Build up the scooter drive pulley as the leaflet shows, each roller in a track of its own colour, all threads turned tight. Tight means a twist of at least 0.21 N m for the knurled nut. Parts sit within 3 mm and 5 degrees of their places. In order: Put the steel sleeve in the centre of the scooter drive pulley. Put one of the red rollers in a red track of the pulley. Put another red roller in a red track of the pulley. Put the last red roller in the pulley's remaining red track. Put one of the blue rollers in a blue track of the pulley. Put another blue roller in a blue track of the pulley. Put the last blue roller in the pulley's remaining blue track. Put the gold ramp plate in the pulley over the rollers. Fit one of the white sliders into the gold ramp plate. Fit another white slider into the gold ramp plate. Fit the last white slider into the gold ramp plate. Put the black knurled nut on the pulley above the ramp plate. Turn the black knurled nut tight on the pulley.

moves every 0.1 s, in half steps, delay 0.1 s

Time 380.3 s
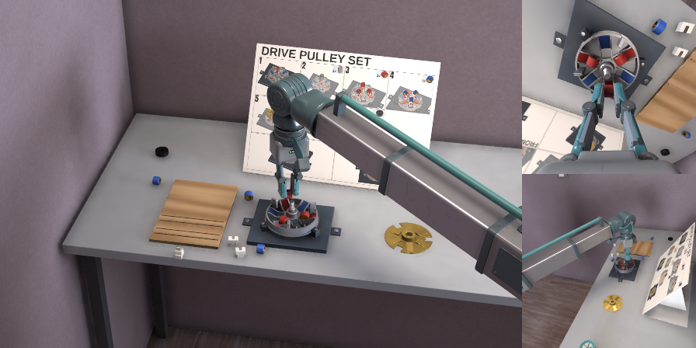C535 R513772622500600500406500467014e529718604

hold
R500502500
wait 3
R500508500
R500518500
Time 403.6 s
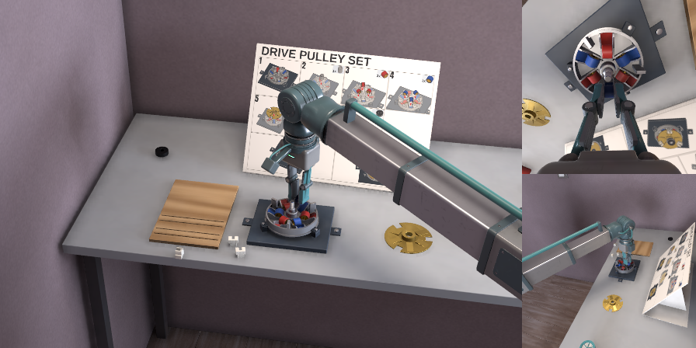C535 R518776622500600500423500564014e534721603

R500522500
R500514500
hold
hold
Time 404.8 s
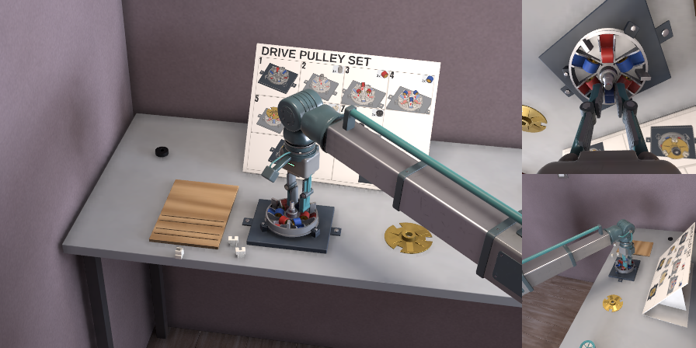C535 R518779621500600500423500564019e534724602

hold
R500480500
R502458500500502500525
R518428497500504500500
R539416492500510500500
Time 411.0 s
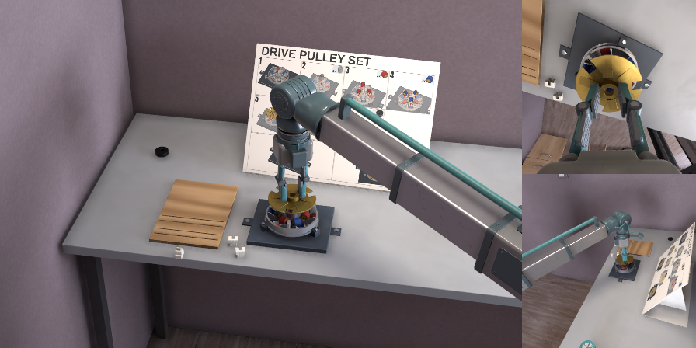C535 R515770617500600500596500526028e531716599

R500528502
R500528500
R500526500
R500522500
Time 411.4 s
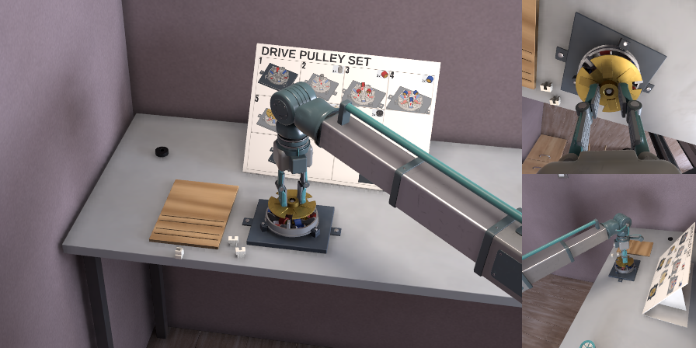C535 R515774617500600500596500526028e531720599

R500516500
hold
hold
hold
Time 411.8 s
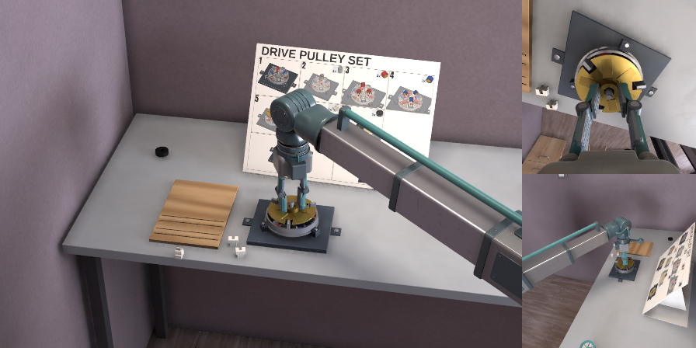C535 R515777617500600500596500526028e531722599

R500500500500500500510
R500500500500500500508
hold
hold
hold
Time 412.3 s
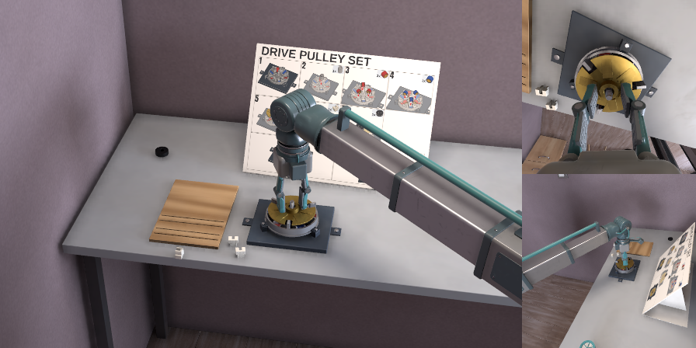C535 R515777617500600500596500526036e531722599

hold
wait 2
R500482498
R495464495500502500500
R470454474500508500500
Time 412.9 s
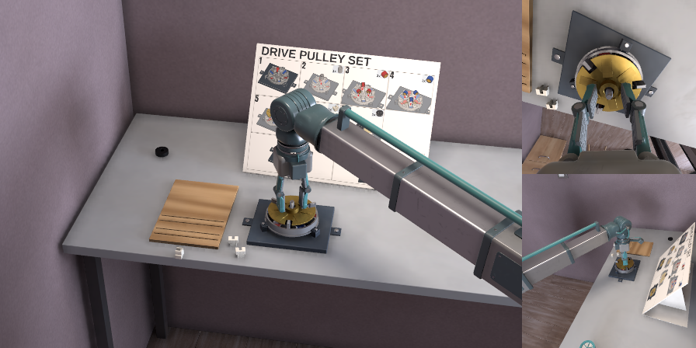C535 R514775617500600500597500526036e531720598

R442462450500516500500
R412494424500522500500
R400524411500528500500
R398548410500528500500
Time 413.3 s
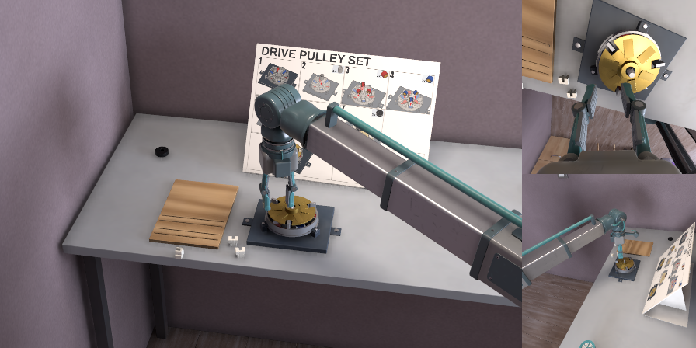C535 R503772607500600500599500516036e521717590

R407558417500526500500
R428554436500518502500
R451544455500512502500
R474528477
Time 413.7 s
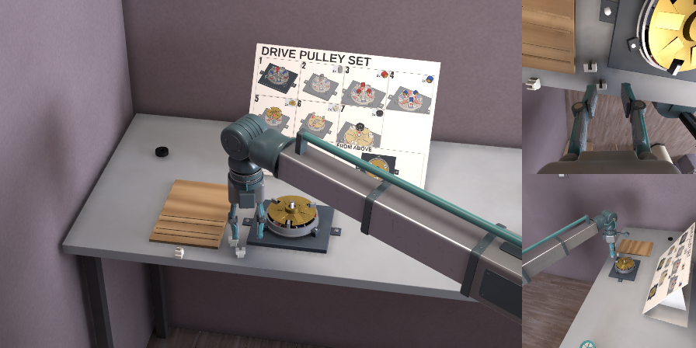C535 R490780595500600501600500503036e509725579

R488514490498504500500
hold
hold
hold
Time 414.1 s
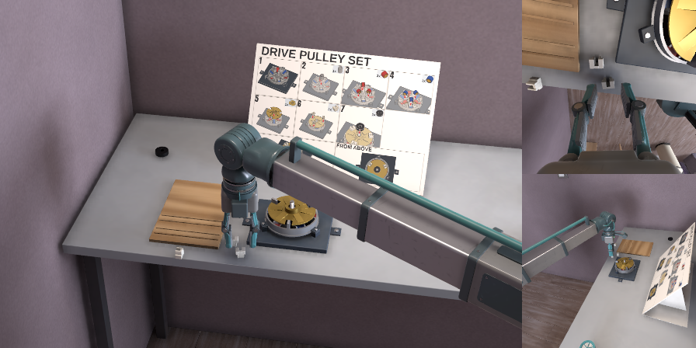C535 R488782593500600500600500501036e508727578

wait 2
R500510500500492500500
R498522500500486500500
R498530500500486500500
R498528500
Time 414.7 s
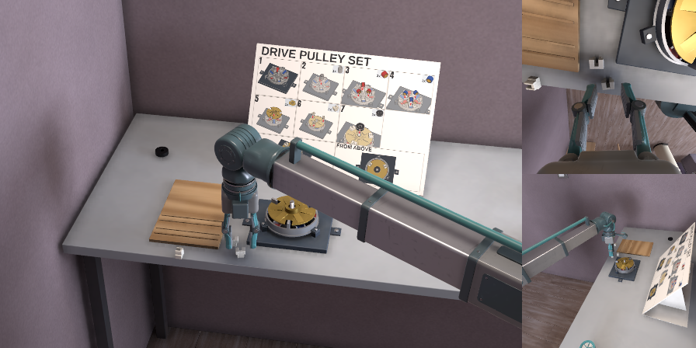C535 R488784594500600500600500506036e508729578

R500520500
R500510500
hold
R500500500500500500464
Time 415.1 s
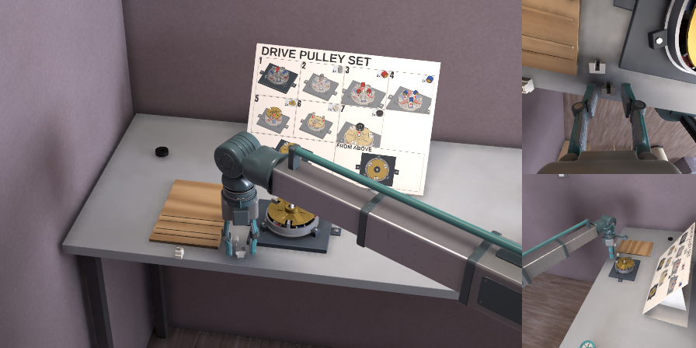C535 R488787594500600500600500508036e508731578

hold
hold
hold
hold
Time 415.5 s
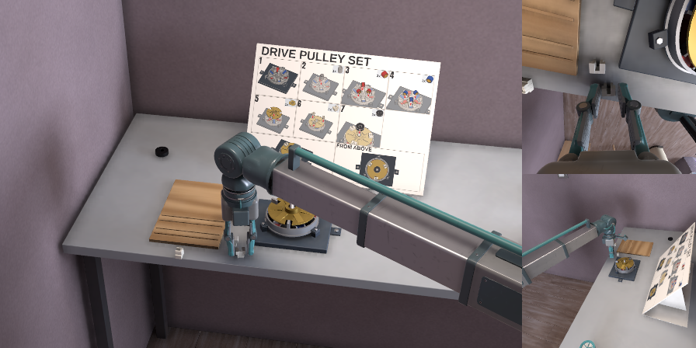C535 R488787594500600500600500508019e508731578

hold
hold
hold
R500482500
R503462504500502500500
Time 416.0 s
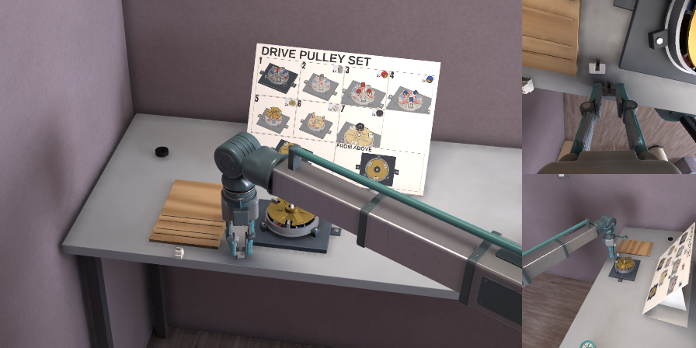C535 R488787594500600500600500508019e508731578

R518442514500518500500
R539436529500540500500
R563440545500564500500
R579448557500580500500
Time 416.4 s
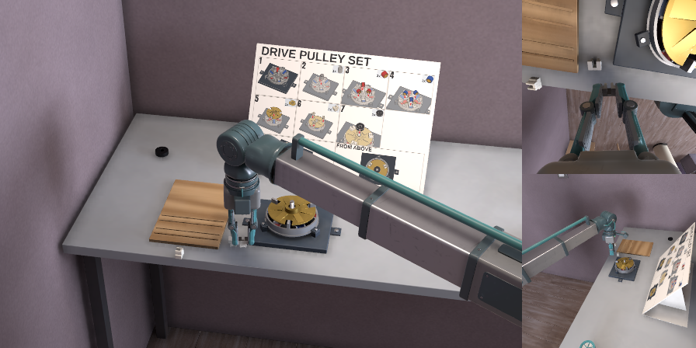C535 R491778596500600500600500495019e512722582

R590456564500590500500
R593458567500592500500
R593464567500594500500
R593470567500592500500
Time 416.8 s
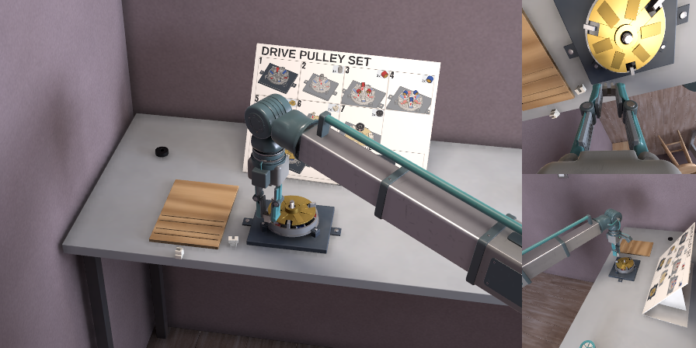C535 R506771607500600500585500448019e526716591

R588488564500590498500
R581508559500582498500
R563522547502566498500
R545526534502546500500
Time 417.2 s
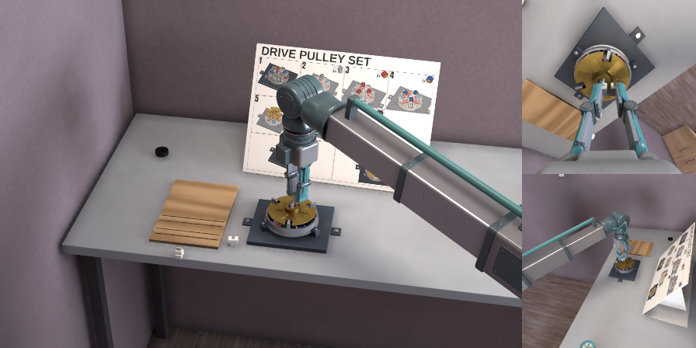C535 R520769617500600499549499413019e538716600

R525518519502526500500
R511510508
hold
hold
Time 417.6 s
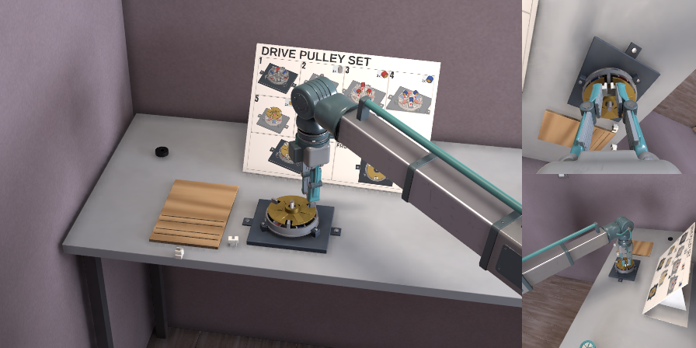C535 R525772621500600500534500406019e541718601

hold
R500506500
R500512498
R500516500
R500514500
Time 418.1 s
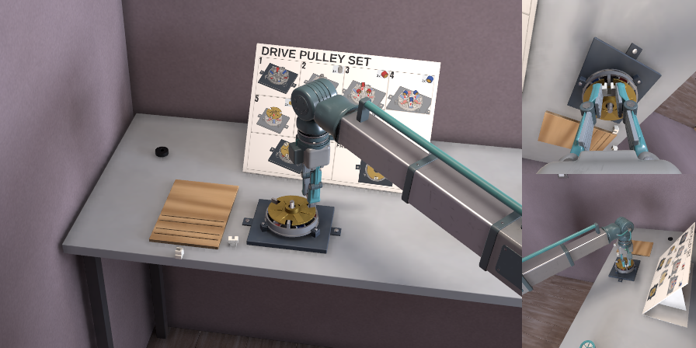C535 R525773621500600500535500406019e541719601

R502510500
R502508500
R502508500
R502510502
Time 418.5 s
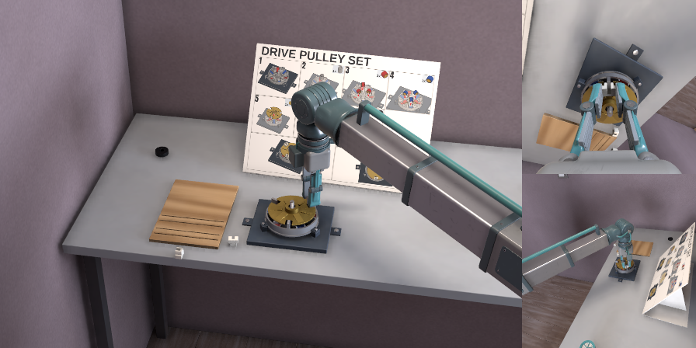C535 R525775621500600500535500406019e541720601

R500512500
R500514500
hold
R500506500
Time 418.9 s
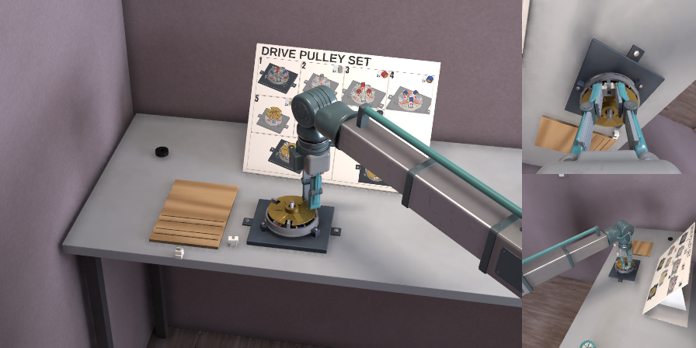C535 R525777621500600500535500406019e541722601

hold
hold
R500500500500500500510
R500500500500500500509
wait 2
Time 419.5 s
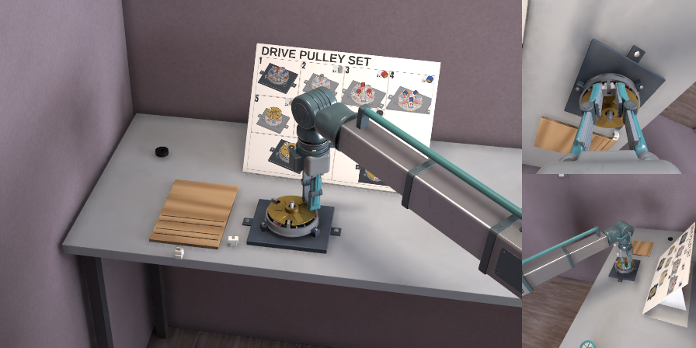C535 R525777621500600500535500406023e541722601

hold
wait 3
R498484500500498500508
R492470497500494500500
R470460488500476500500
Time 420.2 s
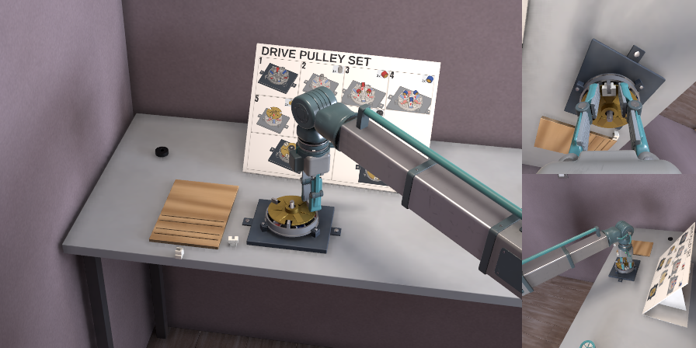C535 R525776621500600500535500406028e540721601

R446464476500454500500
R422480465500434500500
R409498459500422500500
R403512458500416500500
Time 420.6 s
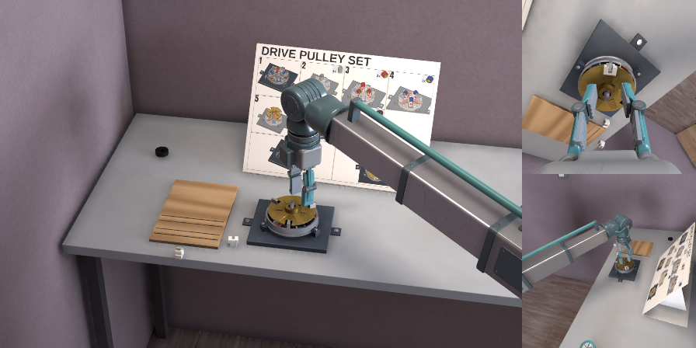C535 R516771617500600500558500419036e531717597

R401522456500414500500
R401526456500414500500
R403532456500414500500
R407538459498420500500
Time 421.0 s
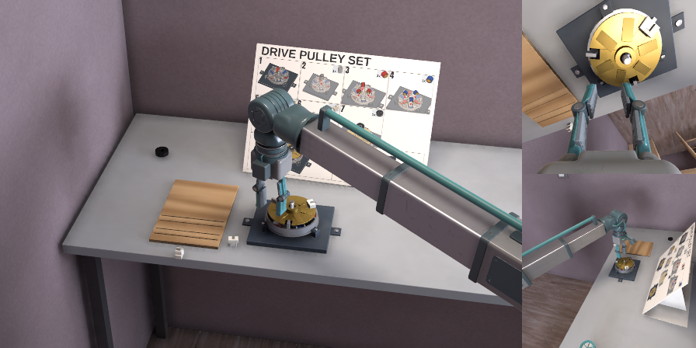C535 R499774609500600501590500456036e516720591

R416542464498428500500
R433538471500444500500
R452530479500460500500
R474516488500476500500
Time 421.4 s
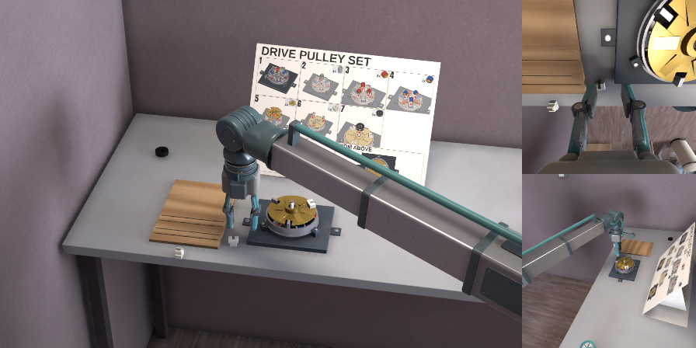C535 R486781603500600500600500494036e504726587

hold
hold
hold
hold
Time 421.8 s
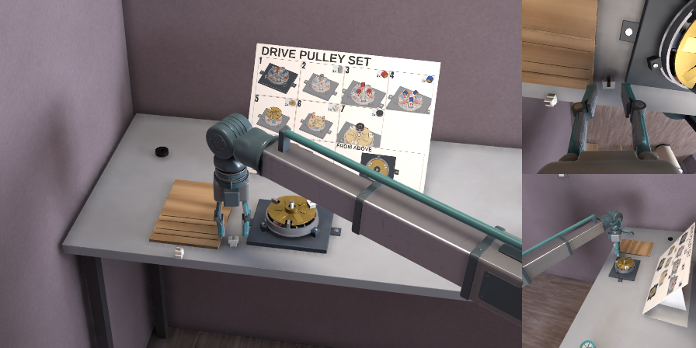C535 R484782602500600500600500502036e503727587

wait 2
R500510502500502500500
R500520502500504500500
R500528502
R500526500
R500518500
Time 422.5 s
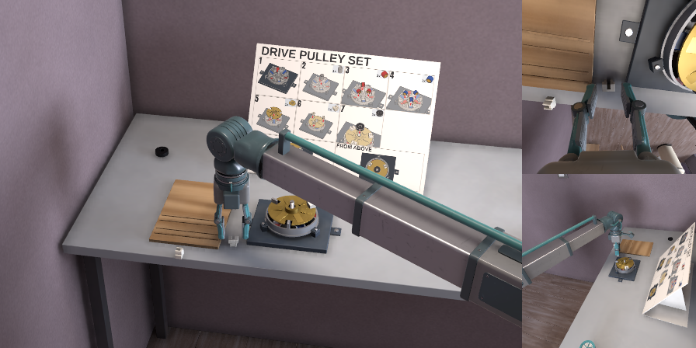C535 R484785603500600500600500500036e503730587

hold
hold
R500500500500500500464
hold
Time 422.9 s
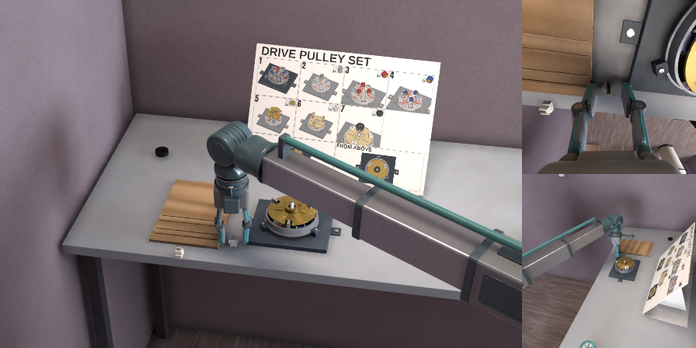C535 R484787603500600500600500500036e503731587

hold
hold
hold
hold
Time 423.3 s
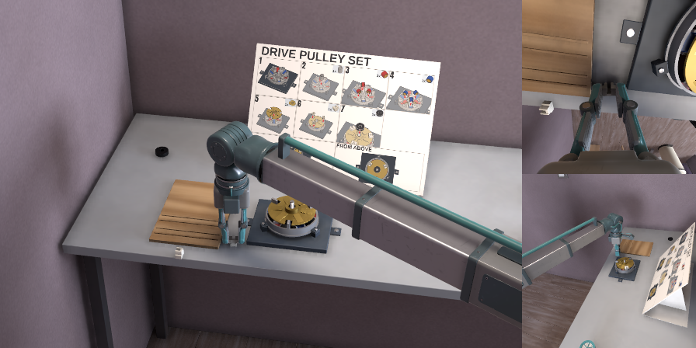C535 R484787603500600500600500500019e503731587

hold
hold
R500484500
R502468502500498500500
R512446512500486500500
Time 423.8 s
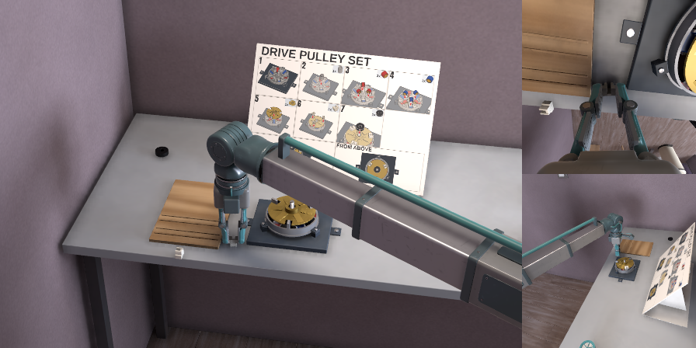C535 R484786603500600500600500500019e503729587

R526438525500472500500
R547436544500450500500
R565442557500432500500
R575450568500420500500
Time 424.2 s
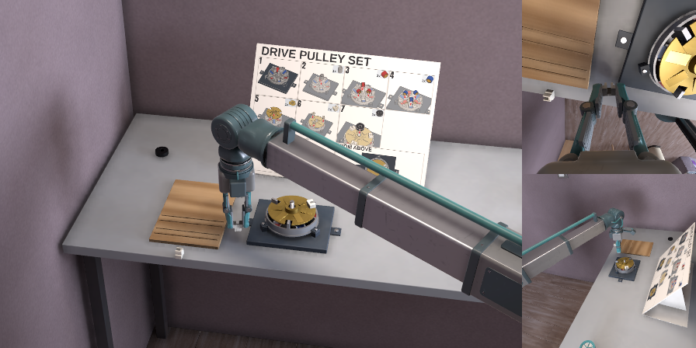C535 R489776607500600500598500518019e509720592

R577456572500416500500
R572474566500420500500
R565492561500428500500
R549508545500444500500
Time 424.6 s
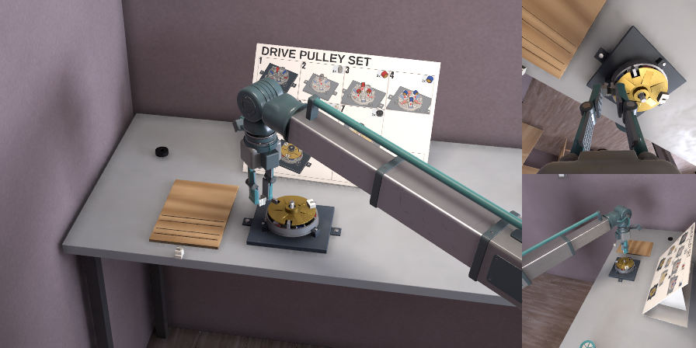C535 R501769619500600500580500561019e520715602

R533516532500462500500
R516514516502480500500
R507510507
hold
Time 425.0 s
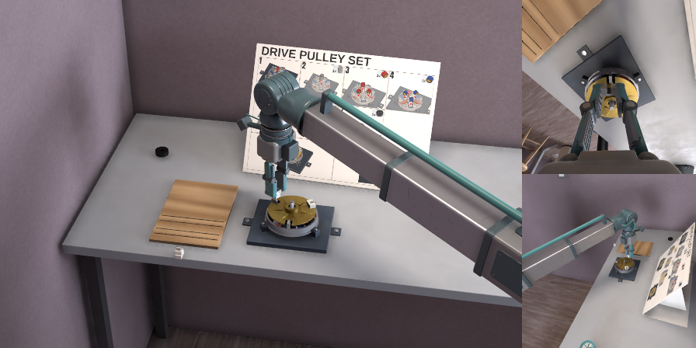C535 R507771624500600500565500576019e524717606

hold
hold
R500506500
R500512500
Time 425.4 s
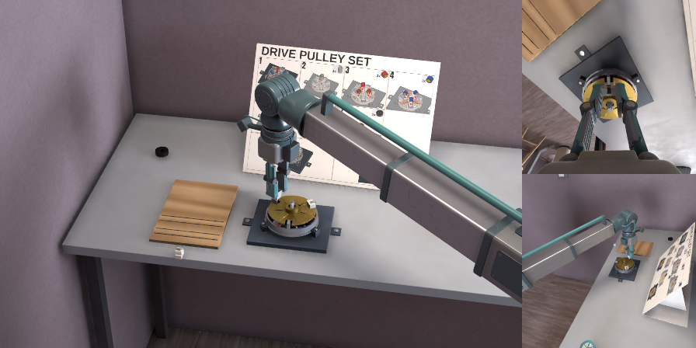C535 R507772624500600500564500576019e524717605

R500514500
R498512500
R498508500
R496506501
